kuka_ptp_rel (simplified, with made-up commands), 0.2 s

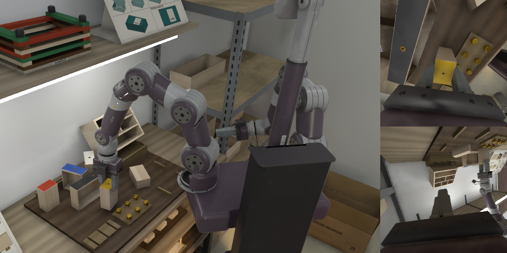R joints 4 21 53 96 -81 -74 11, 422 0 209, 26 93 -25, -96 28 1, 0. L joints 57 19 36 103 -2 23 93, 239 471 119, -2 0 -100, -53 -85 1, 40. Torso joints 765. Base. Camera -866 490 1042, 83 -23 -51, -22 -97 8

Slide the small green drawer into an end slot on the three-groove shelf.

R: GRIP(0.4)
L: PTP_REL {A1 -0.09, A2 1.35, A3 0.70, A4 -0.66, A5 -0.63, A6 -1.50, A7 0.68}
L: GRIP(30.4)
